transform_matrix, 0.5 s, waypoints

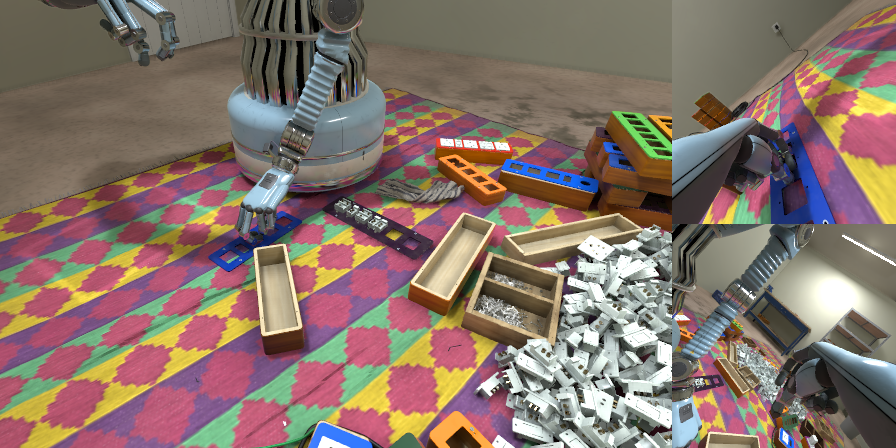R 500 -18 439, 0 32 -95, -17 94 31, 30, tips 16 66 127, 25 112 127, 6 112 128, -9 62 72, -20 60 63. L 413 73 22, -5 0 -100, -99 16 5, 0, tips 15 -78 127, 26 -94 128, 7 -97 127, -9 -63 61, -21 -62 53. Camera 994 545 591, -73 -33 -60, -41 91 0
right matrix: -0.985 -0.172 0.002 0.500 -0.162 0.935 0.315 -0.018 -0.056 0.310 -0.949 0.439; gripper: 0.030; thumb: 0.016 0.066 0.127; index: 0.025 0.112 0.127; middle: 0.006 0.112 0.128; ring: -0.009 0.062 0.072; little: -0.020 0.060 0.063
left matrix: -0.162 -0.985 -0.054 0.413 -0.987 0.162 0.004 0.073 0.005 0.054 -0.999 0.022; gripper: 0.000; thumb: 0.015 -0.078 0.127; index: 0.026 -0.094 0.128; middle: 0.007 -0.097 0.127; ring: -0.009 -0.063 0.061; little: -0.021 -0.062 0.053

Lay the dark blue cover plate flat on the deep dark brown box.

right matrix: -0.985 -0.171 0.001 0.500 -0.162 0.935 0.315 -0.018 -0.055 0.310 -0.949 0.439; index: 0.026 0.112 0.127; middle: 0.006 0.113 0.127; ring: -0.009 0.063 0.072; little: -0.020 0.061 0.063
left matrix: -0.173 -0.983 -0.053 0.413 -0.985 0.173 0.005 0.073 0.005 0.053 -0.999 0.046; thumb: 0.016 -0.085 0.125; index: 0.025 -0.090 0.127; middle: 0.006 -0.092 0.126; ring: -0.010 -0.063 0.060; little: -0.021 -0.063 0.051
